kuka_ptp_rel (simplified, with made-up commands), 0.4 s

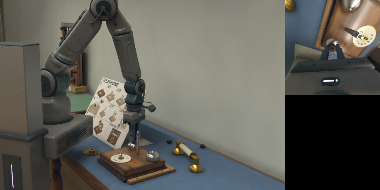R joints 93 33 28 137 -49 20 -102, 185 -312 93, -1 0 -100, -99 15 1, 23. Torso joints 565. Base. Camera -1119 -805 606, 92 32 -23, 34 -94 2

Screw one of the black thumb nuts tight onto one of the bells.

PTP_REL {A1 -9.33, A2 -2.05, A3 -10.76, A4 -0.04, A5 17.32, A6 -3.88, A7 33.86}
GRIP(0.0)
